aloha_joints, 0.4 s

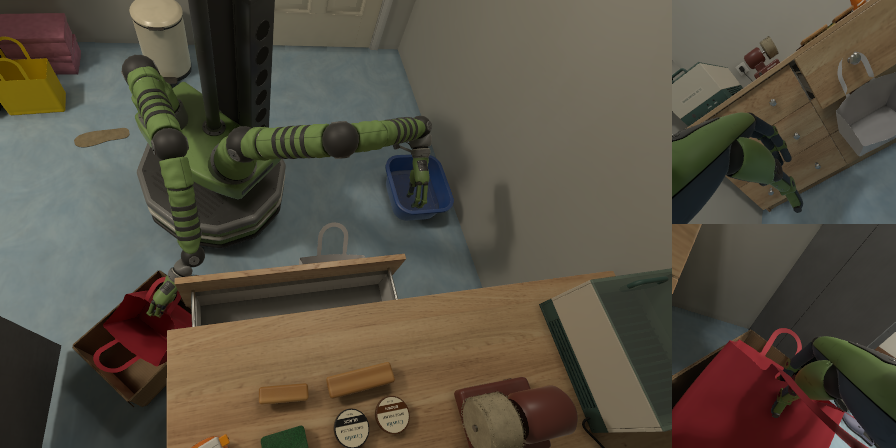R joints -63 93 -18 68 97 -44 -51, 596 303 292, 36 -10 -93, 93 0 36, 0, tips 14 32 146, 23 45 144, 6 47 144. L joints 94 29 -58 90 -85 -98 56, -179 802 621, 24 24 -94, -66 -67 -34, 45, tips 15 -11 146, 23 -71 144, 6 -72 144. Torso joints 38. Camera 718 833 1783, -47 -14 -87, -56 81 17
[1.639, 0.513, -1.017, 1.574, -1.490, -1.715, 0.981, 0.38, 0.015, -0.011, 0.146, 0.023, -0.071, 0.144, 0.006, -0.072, 0.144, -1.097, 1.619, -0.312, 1.194, 1.695, -0.764, -0.896, 0.00, 0.014, 0.032, 0.146, 0.023, 0.045, 0.144, 0.006, 0.047, 0.144, 0.038]

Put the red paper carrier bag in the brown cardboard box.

[1.639, 0.514, -1.016, 1.575, -1.489, -1.715, 0.980, 0.38, 0.015, -0.010, 0.146, 0.023, -0.071, 0.144, 0.006, -0.072, 0.143, -1.126, 1.772, -0.312, 1.127, 1.688, -0.780, -0.791, 0.00, 0.015, 0.035, 0.146, 0.023, 0.043, 0.143, 0.006, 0.046, 0.143, 0.038]
